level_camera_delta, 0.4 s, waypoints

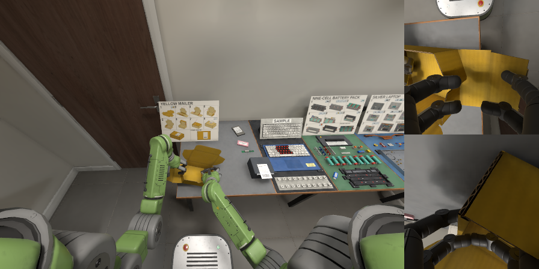R 52 774 380, 3 68 73, -97 19 -13, 8, tips 19 -12 131, 18 12 130, -18 4 131, -18 -7 130. L -142 710 349, 13 99 0, -99 13 5, 54, tips 19 50 149, 18 -20 127, -18 -20 127, -18 21 126. Base. Camera 811, 0 75 66, 100 0 0

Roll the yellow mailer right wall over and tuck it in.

R500501500499500500492t500504498i500497498m500495497r500505498 L500500501500500500519t500513498i500489504m500489504r500511504 B500500500
